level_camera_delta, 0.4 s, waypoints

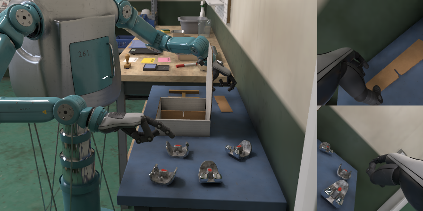R -23 411 804, 56 82 -9, 81 -57 -13, 0, tips 33 78 95, 29 110 121, 5 40 64. L 273 477 1488, -1 100 1, -100 -1 -1, 34, tips 16 -13 113, 15 -81 113, 6 -43 74. Base. Camera 1400, 0 34 94, 100 1 0

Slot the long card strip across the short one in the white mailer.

R500500500500500500501t500500501i500499500m500500500 L500500500500500500493t500494498i501506499m500500498 B500500500
